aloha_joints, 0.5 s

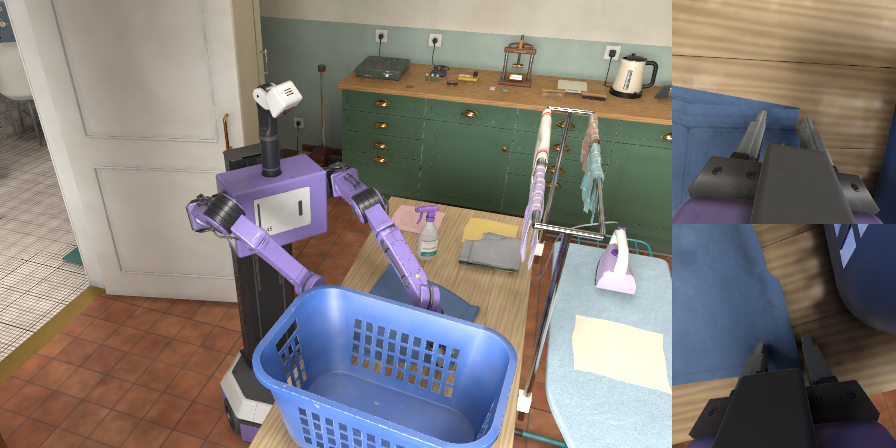R joints 123 5 36 106 -96 -26 81, 507 -1 819, 38 26 -89, 56 -83 0, 49. L joints 106 -13 -16 51 18 -46 52, 712 246 819, 31 21 -93, 55 -83 0, 49. Torso joints 702. Base. Camera 1614 -614 2032, -75 41 -53, 48 88 -1
[1.849, -0.227, -0.284, 0.891, 0.319, -0.796, 0.901, 0.52, 2.143, 0.085, 0.632, 1.859, -1.672, -0.448, 1.415, 0.52, 0.702, 0.000, 0.000, 0.000]

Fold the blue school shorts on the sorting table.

[1.860, -0.227, -0.284, 0.918, 0.316, -0.779, 0.892, 0.35, 2.141, 0.077, 0.637, 1.862, -1.686, -0.454, 1.440, 0.37, 0.702, 0.000, 0.000, 0.000]
